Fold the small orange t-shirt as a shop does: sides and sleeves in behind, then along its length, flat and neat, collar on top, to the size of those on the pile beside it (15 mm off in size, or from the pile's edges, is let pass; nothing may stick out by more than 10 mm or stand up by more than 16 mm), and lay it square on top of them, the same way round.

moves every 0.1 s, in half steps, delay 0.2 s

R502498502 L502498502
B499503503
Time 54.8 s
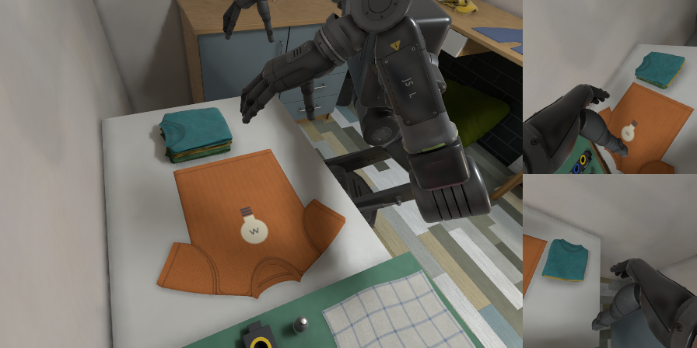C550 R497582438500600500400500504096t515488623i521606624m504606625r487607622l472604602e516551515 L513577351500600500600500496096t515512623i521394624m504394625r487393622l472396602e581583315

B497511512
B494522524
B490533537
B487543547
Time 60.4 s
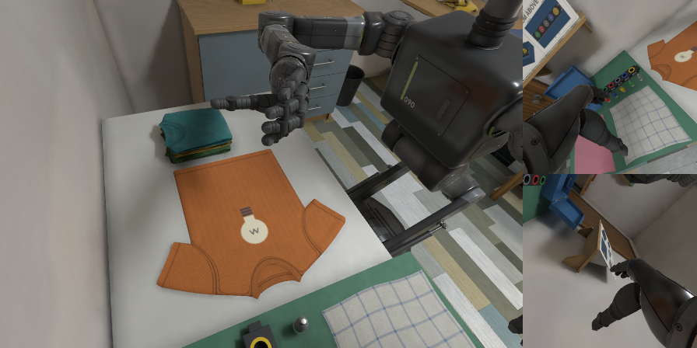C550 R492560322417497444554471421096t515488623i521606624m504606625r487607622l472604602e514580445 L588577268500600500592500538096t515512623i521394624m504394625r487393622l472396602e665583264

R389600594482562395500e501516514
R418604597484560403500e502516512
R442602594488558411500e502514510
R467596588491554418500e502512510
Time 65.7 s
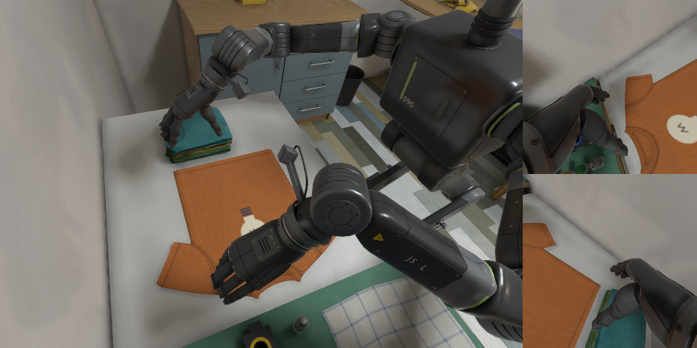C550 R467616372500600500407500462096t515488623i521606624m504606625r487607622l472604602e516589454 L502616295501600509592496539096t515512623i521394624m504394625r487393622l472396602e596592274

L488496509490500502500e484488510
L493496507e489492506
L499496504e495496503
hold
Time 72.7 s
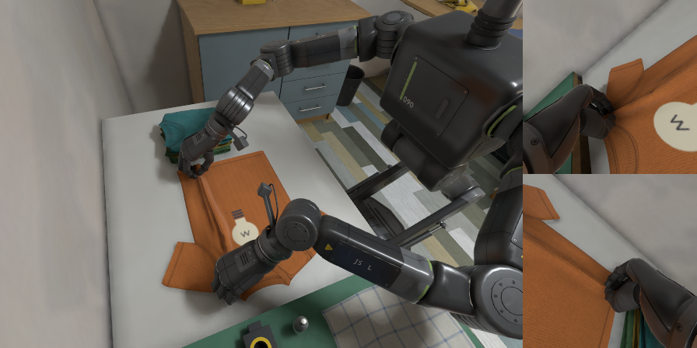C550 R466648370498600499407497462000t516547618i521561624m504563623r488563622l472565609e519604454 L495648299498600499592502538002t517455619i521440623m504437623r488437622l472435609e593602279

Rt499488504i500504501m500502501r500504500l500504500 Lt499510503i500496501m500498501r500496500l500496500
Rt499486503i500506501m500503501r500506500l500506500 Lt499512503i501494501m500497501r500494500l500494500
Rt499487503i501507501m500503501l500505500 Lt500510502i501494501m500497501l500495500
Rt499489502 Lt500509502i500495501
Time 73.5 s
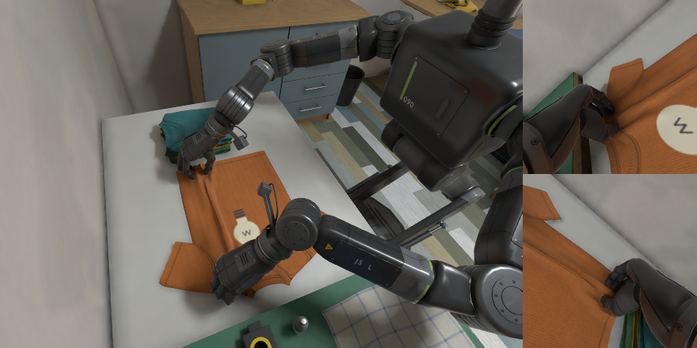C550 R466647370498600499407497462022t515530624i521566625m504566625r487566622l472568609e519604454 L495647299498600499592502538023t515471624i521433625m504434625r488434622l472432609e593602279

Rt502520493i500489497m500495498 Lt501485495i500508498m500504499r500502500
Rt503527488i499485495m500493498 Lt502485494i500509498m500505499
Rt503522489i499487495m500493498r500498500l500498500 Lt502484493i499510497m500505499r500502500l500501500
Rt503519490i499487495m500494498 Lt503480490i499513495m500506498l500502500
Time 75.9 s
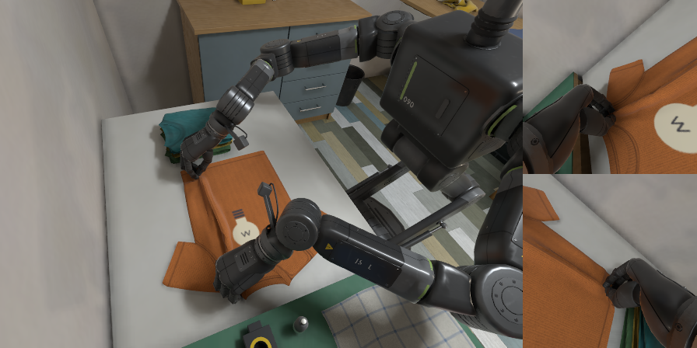C550 R466647370497600499407497462000t515550620i522558626m503555624r487552622l472554609e519604454 L495648299498600499593503538000t516455622i520440625m504442625r488447622l472445609e593602279

R500478502498500502500 L500478500
R502472500t505522487l500499500 L500472502t504473485
R502466500499500504500t504516491i496487494r500499500 L500466502498500502500m501510496
R500466500m501494497 L500464500499500504500
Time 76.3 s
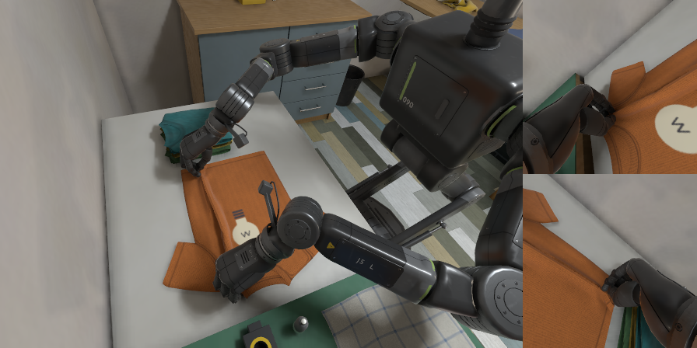C550 R466645370497600499408496462000t515557617i524550623m504552623r487551622l472553609e519603455 L495645299497600499592504538000t515455622i519440626m504442625r488447622l472445609e593602278

R498464500498500502500 L500464498r500501500
R500464500498500502500i500486493 L500464500498500502500i501521491l501501500
R502466500499500504500t507514491 L500466502498500502500
R502468500 L502466502499500504500
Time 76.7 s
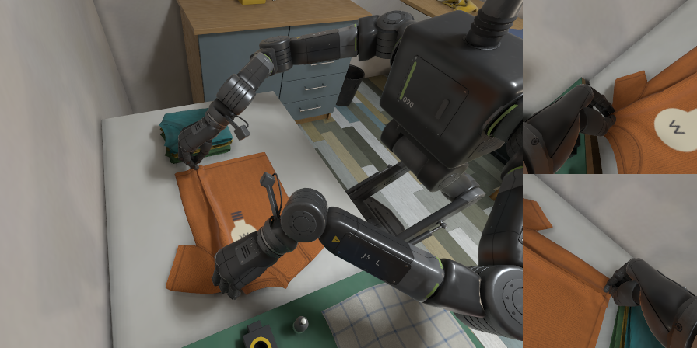C550 R466639370495600498408494462000t512559617i519551623m503553624r487550622l472553609e518601455 L495639298495600498592506538000t515455622i519440626m504443625r488447622l472445609e593600277

R500470500498500502500t503507496i497493497m501495498 L502470500t502473485
R500474500498500502500t501499501i497498500m501498500 L500476500t502473485
R500480500t500492504i498502501m500500501 L500482502
R500488502t499485506i499504502m500502501 L500486502498502500500i494521491m501509496r500501500
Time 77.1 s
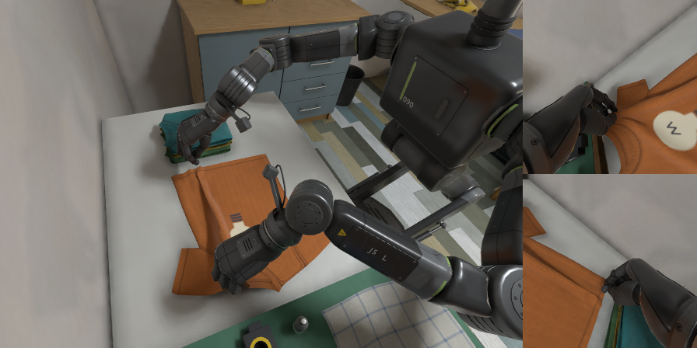C550 R466633370493600497408492462000t515559617i523548623m504552624r487550622l472553609e518599455 L495633298493600497592508538000t518454622i525441626m504444625r488448622l473446609e593598277

R502492502i500503502 Ll500501500
Rt499486505
Rt499487504i501503502
Rt498487504m500502501 Li502524490
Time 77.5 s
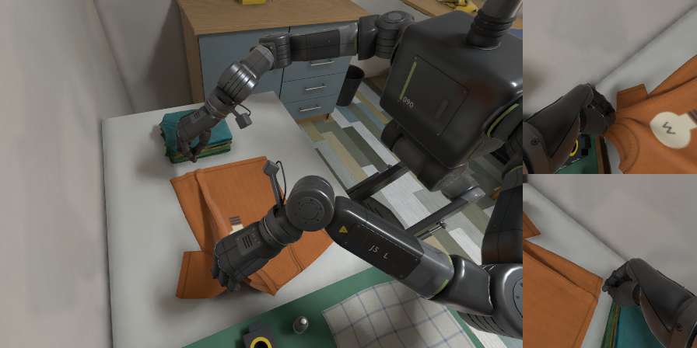C550 R465631370492600497408492462000t514557617i522550625m504552624r487550622l472553609e518598455 L494631299492600497592508537000t516453621i518439626m504445624r488449622l473447609e593596277

Rt498487504i501503502
hold
Rt497488504i501504501 Lm500508496
Ri502504501 Lt501474485i496523490
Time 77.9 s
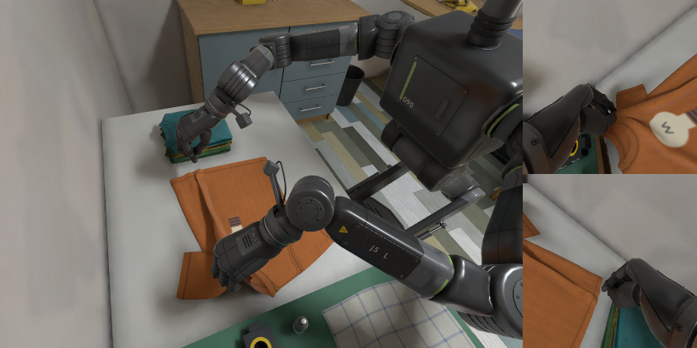C550 R465631370492600497408492462000t514555617i523550626m504550624r487550622l472553609e518598455 L494631298492600497593508537000t519453621i523439626m505446624r488449622l473447609e593596277

Rt497488503
Rt496488503 L502496502500500502500
Ri502505501
Li493522491
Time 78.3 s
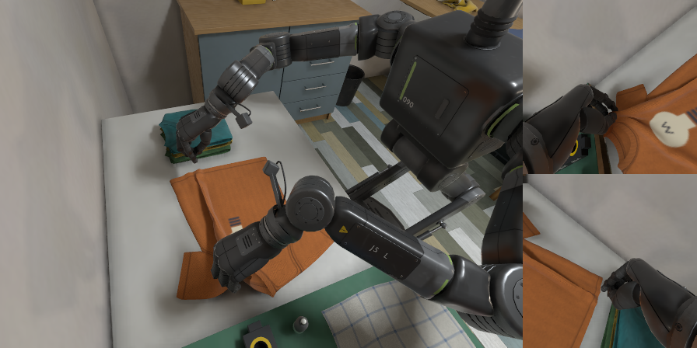C550 R465631370492600497408492462000t514554616i524550625m504550624r487550622l472553609e518598455 L494631298492600497592508537000t519452621i527440626m504446624r488449622l473447609e593596277

Ri502507502
Rt495478504i502513503m499510502r500511500l500510500
R502500500t495474504i502514503m499515503r500517501l500513500 Li495523490
R502502498t497474503i501516502m500517501r500519500l500518500
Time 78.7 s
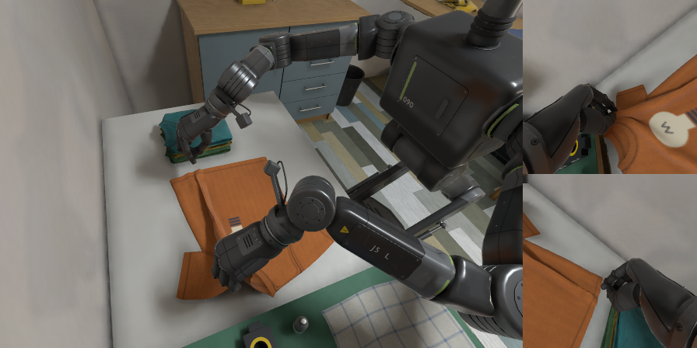C550 R465631370492600497408492462000t515550616i526555626m504550624r487551622l472553609e518598455 L494631299492600497592509537000t518452621i524440626m504446624r488449622l473447609e593597276

R503506495500500498500t501481502i500516501m501517500r500517500l500514501
R503510493502500498500t502488502i497511499m501513500r500510499l500512500
R503514493501500496500i496506499r500506499l501508500
R502516491501500496500t502499502i497501499r500502500
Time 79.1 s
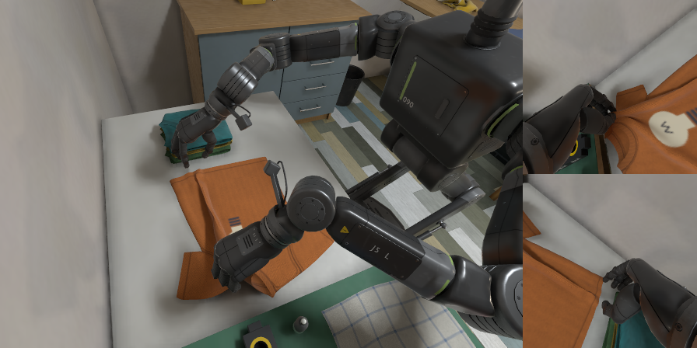C550 R466632369493600497408492462039t511519621i527575629m504572626r487574622l472573610e518598455 L494631299492600497592509537000t517452621i522439627m504446624r488449622l473447609e593597276

R504516491501500496500i498499498r500501500
R504516489501500496500
R504516491503500495500i499500499e499498484
R502514491t501500501
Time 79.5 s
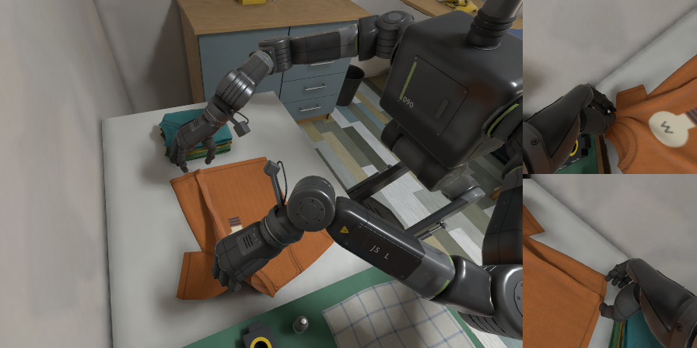C550 R466635367496600498408496462045t513516623i523576627m504577626r487577622l473579610e518599452 L494631299492600497592509537000t517452621i522439627m504446624r488449622l473447609e593597276

R502510491502500498500
R503510493t501501501i499499499m500500499
R504506497500500498500
R502504500t501501500i499500499
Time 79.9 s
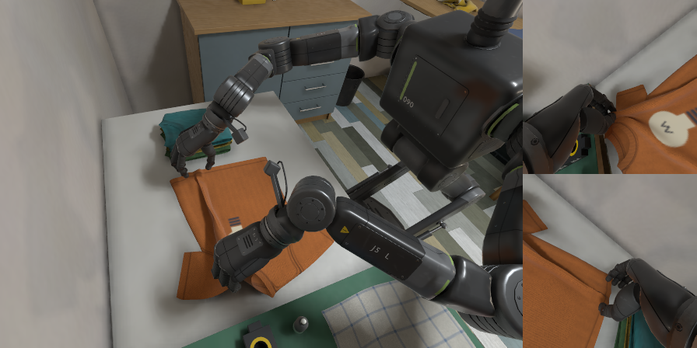C550 R466638365499600500407498462046t514516624i522577626m504577626r487577621l473579610e518599450 L494631299492600497592509537000t517452621i522439627m504446624r488449622l473447609e593597277

R502502500
R502504500
R502508502
R500514502
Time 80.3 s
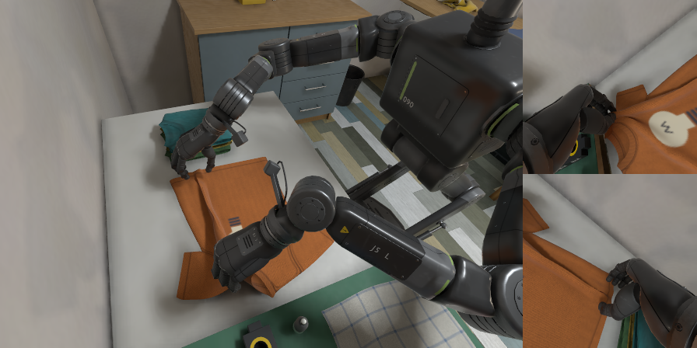C550 R467640365499600499407499462044t515518624i521576625m504577625r487577621l473579610e518600449 L494631299492600497592509537000t517452621i522439627m504446624r488449622l473447609e593597277

R500516502
R502518502
R502518502
R502520502
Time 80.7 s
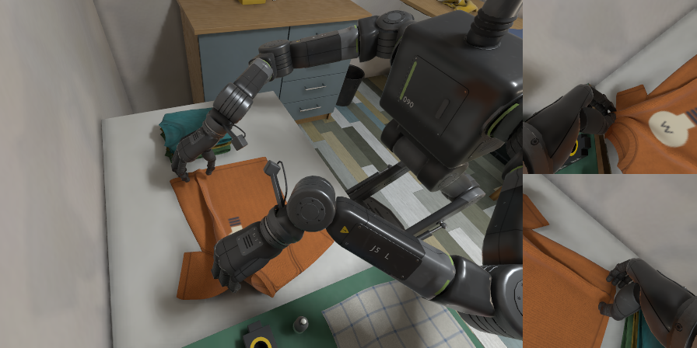C550 R466643365499600499407499462044t515518624i521576625m504577625r487577621l473579610e518601449 L494631299492600497592509537000t517452621i522439627m504446624r488449622l473447609e593597277

R502516500
R502512500
R500508502
R500506502
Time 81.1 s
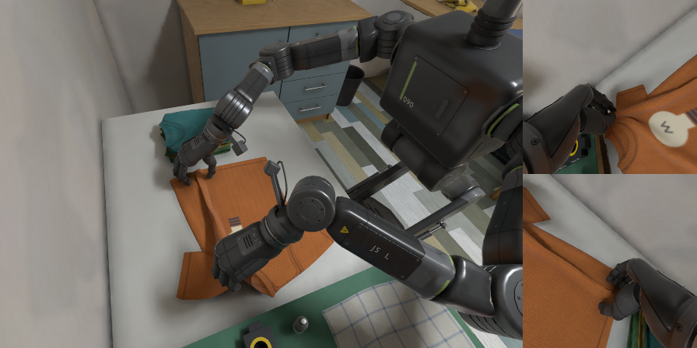C550 R467647365499600499407499462044t515518624i521576625m504577625r487577621l473579610e519603449 L494631299492600497592509537000t517452621i522439627m504446624r488449622l473447609e593597277

hold
hold
hold
Rt500501500r500497500l500498500
Rt501508499i500496500m500499500r500495500l500495500
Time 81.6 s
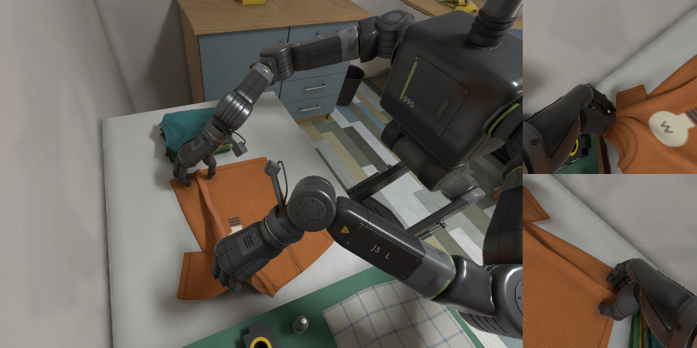C550 R466647365499600499407499462045t515517624i521576625m504577625r487577621l473579610e519604449 L495631298492600497592509537000t517452621i522439627m504446624r488449622l473447609e593597277

Rt501514498i500493499m500497500
Rt501517497i500491499m500496500r500497500l500496500
R502502502t501514498i500492499m500495500r500497500l500497500
Rm500495500r500496500l500496500
Rt500501501r500495500l500495500
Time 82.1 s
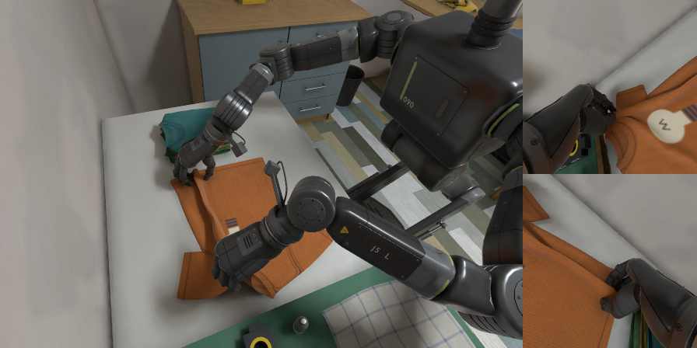C550 R466648365499600499407499462028t516529622i521570624m504574625r487572621l473574610e519604449 L494631298492600497592509537000t517452621i522439627m504446624r488449622l473447609e593597277

Rt499498501i500498500m500497500r500495500l500495500
Rt499496501i500500501m500499500r500498500l500498500
Rt499492502i500503501m500501501r500502500l500502500
Rt499489502i500505501m500503501r500505500l500505500
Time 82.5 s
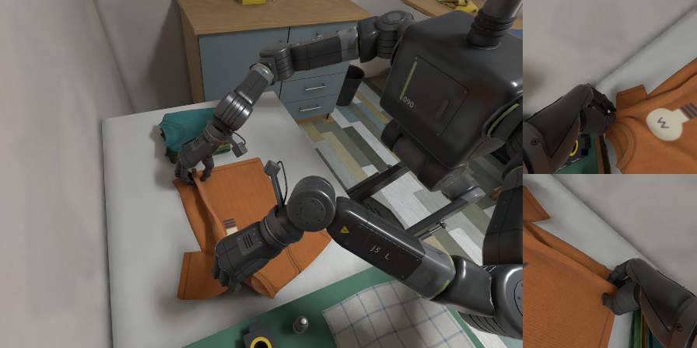C550 R466648365499600499407499462017t516535622i521565624m504569624r487566621l472568610e519604449 L494631299492600497592509537000t517452621i522439627m504446624r488449622l473447609e593597277

Rt499490502i500506501r500505500l500505500
Rt500491501
Rt500494501i500502500m500500501r500499500l500499500
Rr500499500
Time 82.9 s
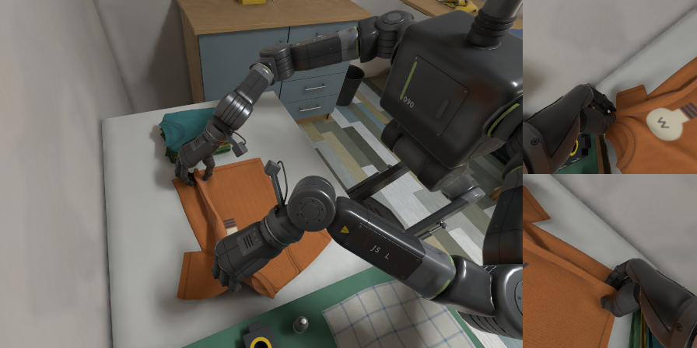C550 R466647365499600499407499462027t515527624i521569625m504570625r487570621l472572610e519604449 L495630298492600497592509537000t517452621i522439627m504446624r488449622l473447609e593597277

Rt500499501i500499500m500499500l500499500
Rt500502500r500495500l500495500
Rt501510498i500495499m500497499
Rt501516496i500492498m500495499r500495500
Rt501516496i500492498m500495499l500498499
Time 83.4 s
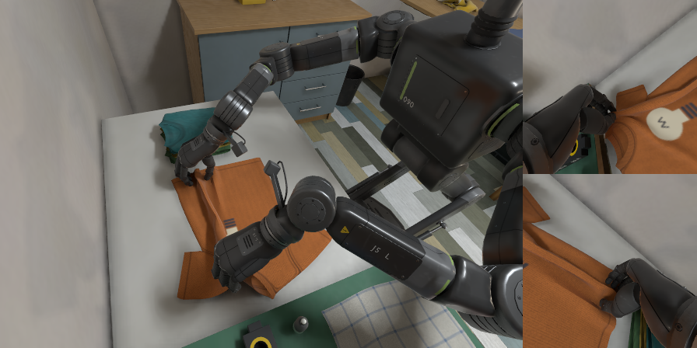C550 R466647365499600499407499462031t515524625i521570625m504570625r487569622l472571610e519604449 L495631298492600497592509537000t517452621i522439627m504446624r488449622l473447609e593597277

Rt501511497i500494499m500496499r500498500l500498500
Ri500496499m500497499r500497500l500497500
Rt500504499i500496500m500497500
Rr500497500l500497500
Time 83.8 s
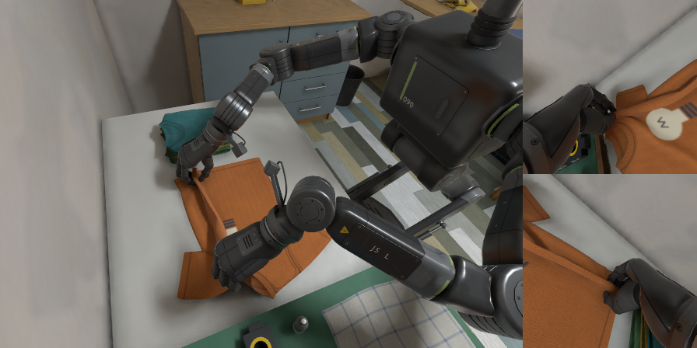C550 R466648365499600499407499462007t516541621i521562623m504564624r487564621l472566609e519604449 L494631299492600497592509537000t517452621i522439627m504446624r488449622l473447609e593597277

Rt500503499i500496499m500498500
Rt500504499i500496499m500498500r500497500l500497500
Rt500505499m500498500
hold
Rt500503499r500499500l501499500
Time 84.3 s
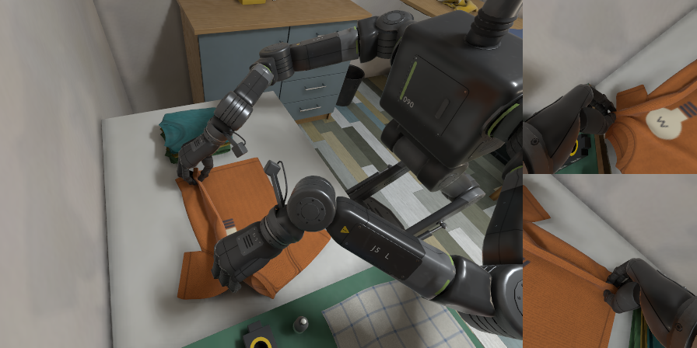C550 R466648365499600499407499462002t516543621i521559624m504560624r487559622l472561609e519604449 L494631299492600497592509537000t517452621i522439627m504446624r488449622l473447609e593597277

Rt500500501i500498500r500498500l501498500
Rt500497501i500499500
Rt500501500i500498500l500499500 Lt502478488i498522491m501506497
Rt500507498i499495499m500497500l500499500 Lt501482491i498519493m501505498
Rt501508497i499494499 Lt500485493i497517493m501504498
Rt501508497r500499500 Lt499486494i496516494m500504498
Rt501508497i500493498m500497499r500498500l500499500 Lt500488494
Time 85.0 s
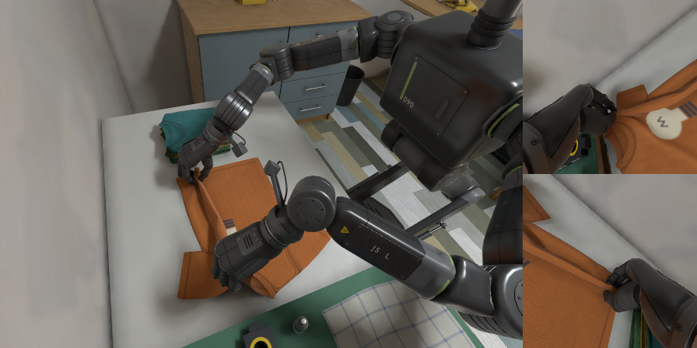C550 R466648365499600499407499462002t516542622i521559624m504559624r487556622l473559609e519604449 L494631298492600497592509537000t518452621i524440627m504446624r488449622l473447609e593597277

R501498504t501509497l500498500 Lt500489495i498516495m500503499
R501492504 Li499515495
R501484504500500502500r500499500 Lt500490496
R501476504i500493498 Lr500501500
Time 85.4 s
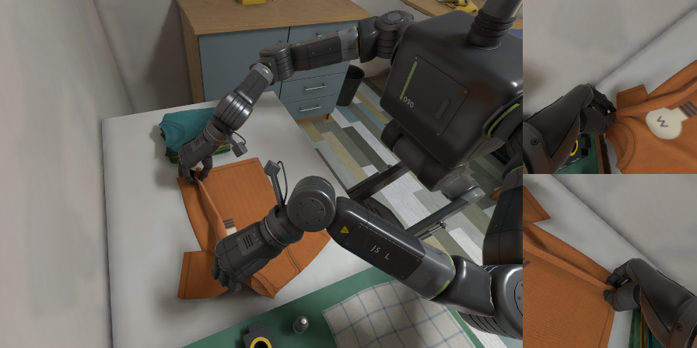C550 R466647365499600499407499462000t516543622i521558625m504557624r487555622l473557609e519604449 L494631298492600497592509537000t517453622i522439627m503446624r488449622l473447609e593597277

R501470506499500504500
R501464506497500505500m500497499
R499462506497500505500t500509496i499492497l500499500
R499460506499500504500e493480507 Lt499490496
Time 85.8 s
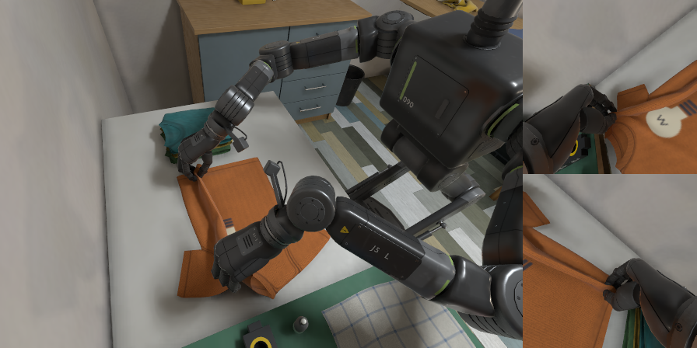C550 R466643366497600499407497462000t516543622i521558625m504557624r487554622l473556609e519603450 L494631299492600497592509537000t518453622i523439627m503446624r488450622l473447609e593597277

R499460506499500504500r500499500
R501460506499500504500 L500494500l500501500
R501462506497500505500 L500490500
R501464506 L500488500498500502500
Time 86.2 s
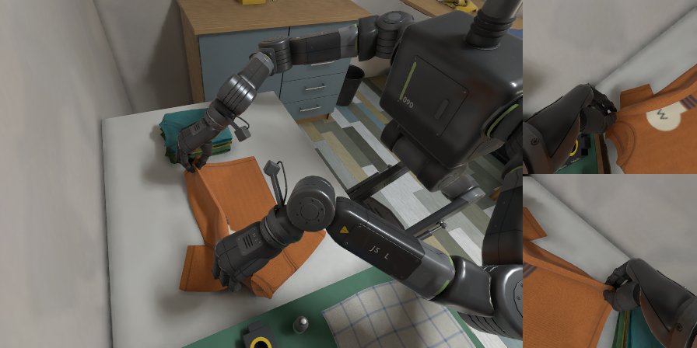C550 R466636367494600498408493462000t516543622i521558625m504556624r487553622l473555609e518600452 L494631299492600497592509537000t518453622i523439627m503446625r488450622l473447609e593597276

R501470506499500504500 L500488500
R501476504 L500490500
R500484502498500502500 L500492500
R500488502
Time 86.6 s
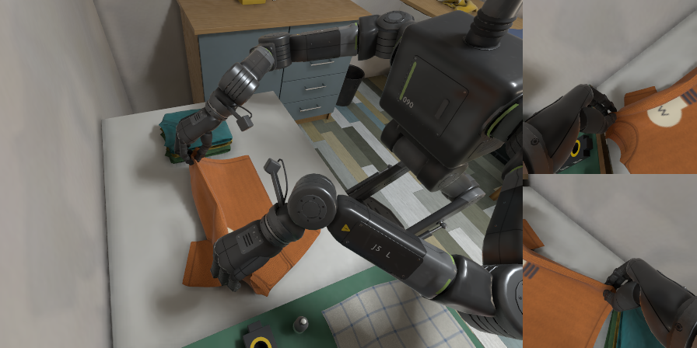C550 R466630368491600497408490462000t516543622i521558625m504556624r487553621l473555609e517597453 L494629298491599496592510537000t518453622i523439627m503446625r488450622l473448609e593596276

hold
hold
hold
hold
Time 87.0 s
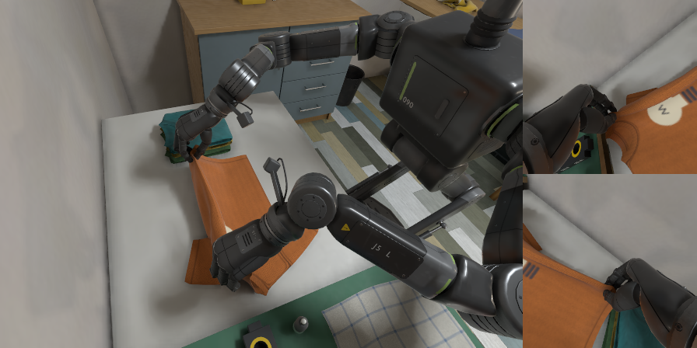C550 R465628368491599496408490462000t516543622i521558625m504556624r487553621l473555609e517597454 L494628298491600496592510537000t518453622i523439627m503446625r488450622l473448609e593596276

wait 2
R500488502498500502500 L500486500498500502500
R498476502499500504500 L498474500497500505500e500486498
R496464501497500507500 L498464500497500507500
R498462498497500507500 L498464500498500509500
R496462499497500507500 L497462496498498509500
R495458497496500509500 L495458497498500509500
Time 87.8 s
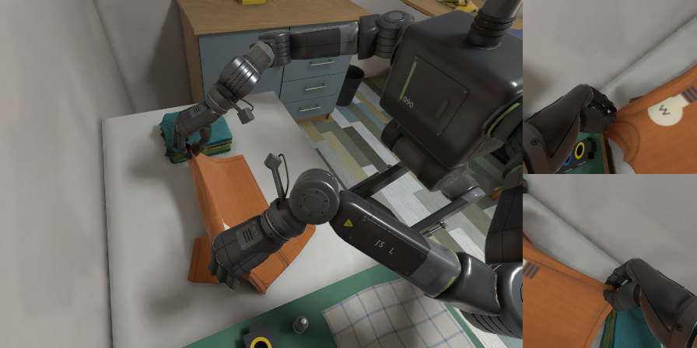C550 R465624368488599495408487462000t516543622i521558625m504556624r487553621l473555609e517595454 L493624298488599495592513537000t518453622i523439627m503446625r488450622l473448609e593594276

R493454497496500509500 L493454497496500509500
R491452498496500509500 L491452498496500509500
R489450498496500509500 L489450496496500509500
R489450496496500511500e495478495 L489450494496500509500
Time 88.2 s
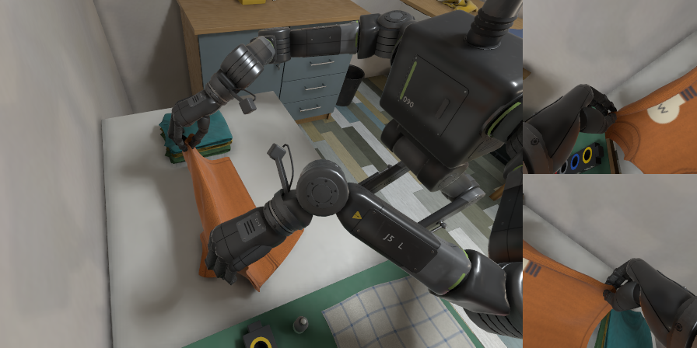C550 R463617367483598493409481463000t516543622i521558625m504556624r487553621l473555609e516593454 L492617297482598493591519537000t518453622i523439627m503446625r488450622l473448609e593592276

R489448494496500511500e495476495 L489448494496500511500
R487446495496500511500 L487446495494500511500
R484446493494500511500 L485446495494500511500
R480446492495500513500 L480446494494500511500e489476504
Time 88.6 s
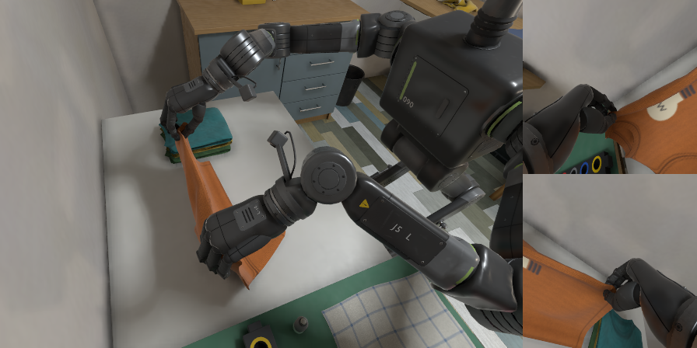C550 R460607366476597490411474463000t516543622i521558625m504556624r487553621l473555609e515589453 L489607296476597490589526536000t518452622i523439627m503446625r488450622l473448609e591589276

R478446492495500513500 L478444492497500513500
R476446491494500511500 L475446489495500513500
R473446489494500511500 L473446489495500513500
R471448488494500511500 L471448488494500511500
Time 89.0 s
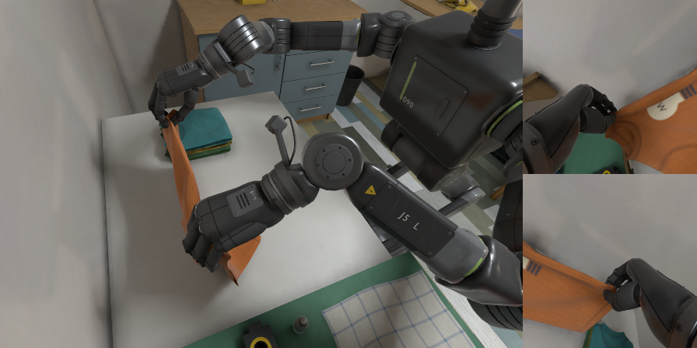C550 R456597364468594487413466464000t516543622i521558625m504556624r487553621l473555609e515585452 L485597295469594487587534535000t518452622i523439627m503446625r488450622l473448609e590584276

R471448488497500513500 L469448488496500511500
R471452488497500513500 L471450488496500511500
R469454488496500511500 L471452488494500511500
R469456488494500511500e498474478 L471456488494500511500
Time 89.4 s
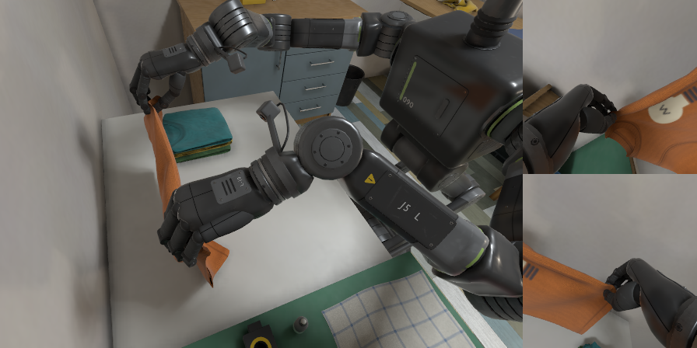C550 R450587362461591484416458466000t516543622i521558625m504556624r487553621l473555609e514582448 L478587292461591484584542534000t518452622i523439627m503446625r488450622l473448609e586581279

R469458488494500509500e499476478 L469458488496500511500
R469460488496500509500 L469460488496500511500
R471462488496500509500 L469464488496500509500
R471466488496500509500 L471468488496500509500
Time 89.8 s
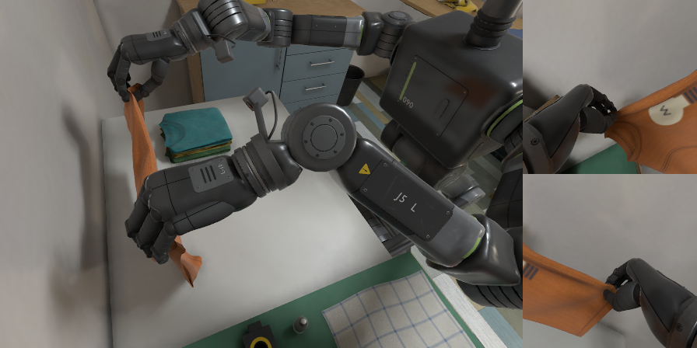C550 R443578359455587482419451467000t516543622i521558625m504556624r487553621l473555609e514577444 L471578289455587482581549533000t518452622i523439627m503446625r488450622l473448609e583578281

R471470490496500509500 L473468487498500509500
R473472489498500509500 L473470489498500509500
R476472491497500507500 L473472489497498507500
R478474490497500507500 L476476491497500507500
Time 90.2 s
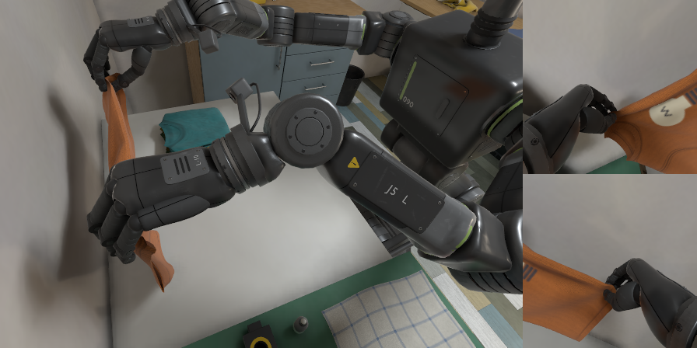C550 R436572356450584479422446468000t516543622i521558625m504556624r487553621l473555609e514574439 L465572286450584480578554531000t518452622i523439627m503446625r488450622l473448609e579575285

R478478492497502507500 L480478492497500507500
R482482491 L484482493497500505500
R491488496498500502500 L491486496
hold
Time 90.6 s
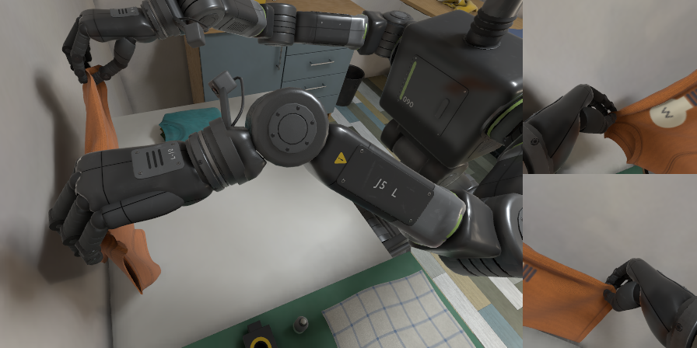C550 R431567354447582478424442469000t516543622i521558625m504556624r487553621l473555609e515572434 L459567284447582479576557531000t518452622i523439627m503446625r488450622l473448609e576572289

R503498504
L502498502
hold
hold
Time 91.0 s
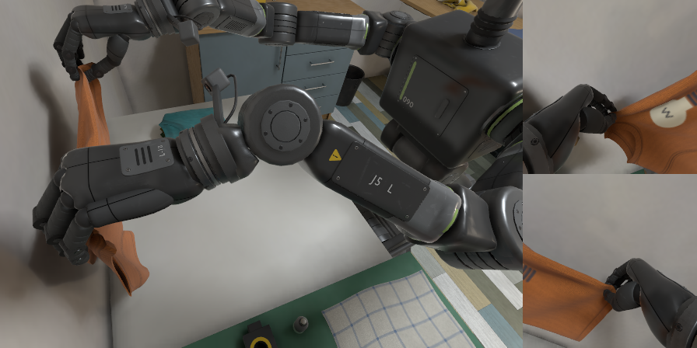C550 R429566353446581478425441469000t516543622i521558625m504556624r487553621l473555609e515571433 L458566284446581478575558530000t518452622i523439627m503446625r488450622l473448609e575571290

hold
hold
hold
hold
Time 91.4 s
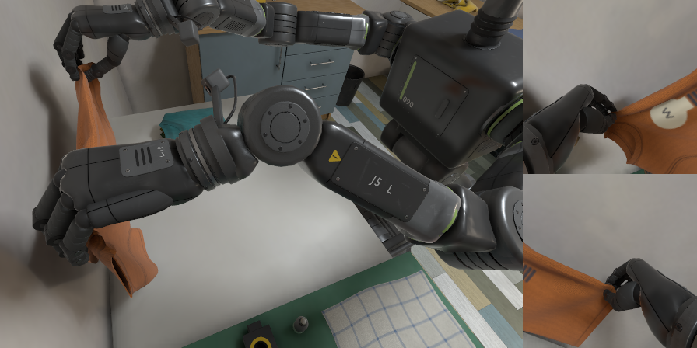C550 R429566353446581478425441469000t516543622i521558625m504556624r487553621l473555609e515571433 L458566283446581478575558530000t518452622i523439627m503446625r488450622l473448609e575571290

hold
hold
hold
hold
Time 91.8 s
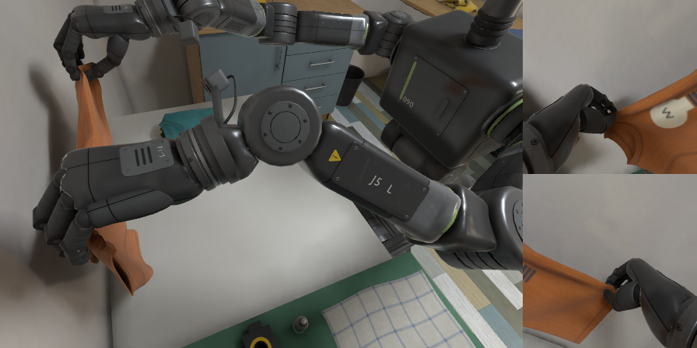C550 R429566353446581478425441469000t516543622i521558625m504556624r487553621l473555609e515571433 L458566284446581478575558530000t518452622i523439627m503446625r488450622l473448609e575571290

hold
hold
hold
hold
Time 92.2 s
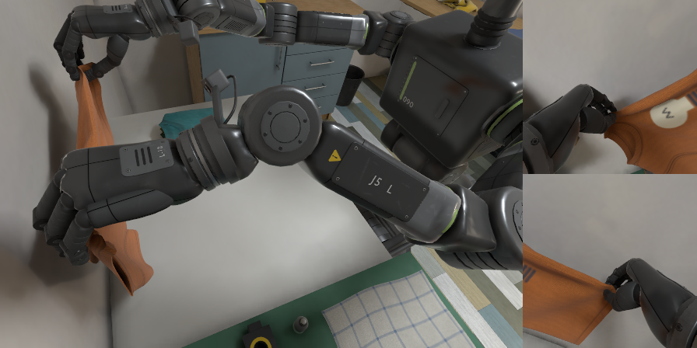C550 R429566353446581478425441469000t516543622i521558625m504556624r487553621l473555609e515571433 L458566283446581478575558530000t518452622i523439627m503446625r488450622l473448609e575571290

hold
R505506503 L507506503
R509516504 L509516504
R511524506 L511524506e510514488
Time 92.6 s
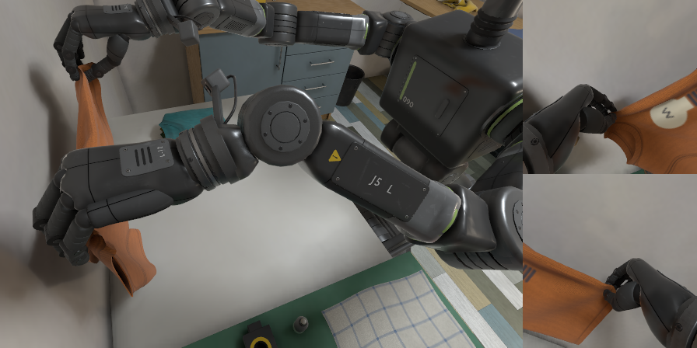C550 R429566353446581478425441469000t516543622i521558625m504556624r487553621l473555609e515571433 L458566283446581478575559530000t518452622i523439627m503446625r488450622l473448609e575571290

R513524505 L511524506
R514524507 L515524505
R518522507 L518524509
R522522508 L522522510
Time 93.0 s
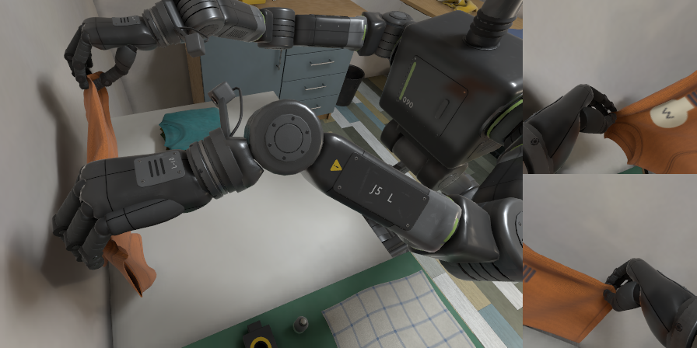C550 R431571354446581478425441469000t516543622i521558625m504556624r487553621l473555609e515574435 L459571284446581478575559530000t518452622i523439627m503446625r488450622l473448609e577574288

R524522509e499516523 L524522509
R527522513e499516527 L529522510
R531522514e499518527 L531522514
R536522515e502524528 L536522515
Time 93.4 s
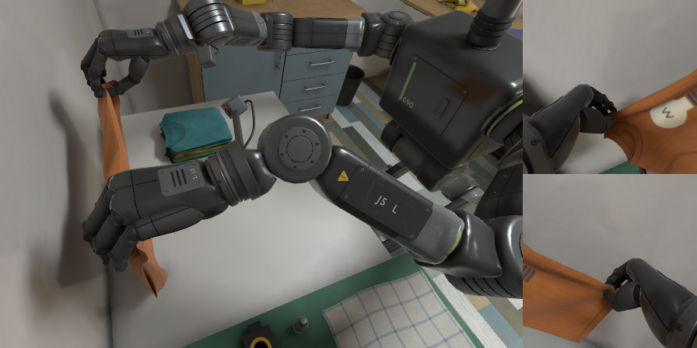C550 R435576355446581478425441470000t516543622i521558625m504556624r487553621l473555609e514578440 L463576286446581478575559530000t518452622i523439627m503446625r488450622l473448609e580578284

R538522515e502520528 L538522515
R540522516 L540522516
R540524516 L540524516
R540526516 L540526516
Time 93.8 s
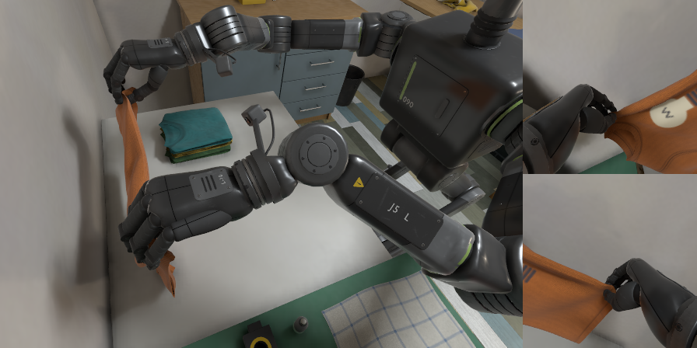C550 R442581358446581478425441469000t516543622i521558625m504556624r487553621l473555609e514582446 L470581288446581478575559530000t518452622i523439627m503446625r488450622l473448609e585582280

R538528517 L538528517
R538530517 L538530517
R538532517 L538532517
R540534516 L540532516e525518485
